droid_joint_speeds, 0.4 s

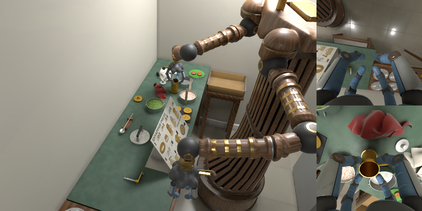R joints -33 81 120 112 -69 -66 25, 534 -402 121, 0 -1 -100, -37 -93 1, 68, tips 0 -43 178, 42 0 178, 0 44 178, -45 -1 178. L joints 95 88 -99 97 87 -81 -48, 498 720 304, 0 0 -100, -64 77 0, 40, tips 0 30 179, 29 0 179, 0 -30 179, -29 0 179. Torso joints 512. Base. Camera 575 1267 1246, 5 -76 -65, -100 -7 1

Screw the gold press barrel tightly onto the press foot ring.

[-0.15, -0.27, -0.20, 0.01, 0.16, -0.31, -1.79, 0.65, 0.000, 0.000, 0.000, 0.000, 0.000, 0.000, 0.000, 0.000, 0.000, 0.000, 0.000, 0.000, 0.00, 0.00, 0.00, 0.00, 0.00, 0.00, 0.00, 0.80, 0.000, 0.000, 0.000, 0.000, 0.000, 0.000, 0.000, 0.000, 0.000, 0.000, 0.000, 0.000, -0.001, 0.000, 0.000, 0.000]
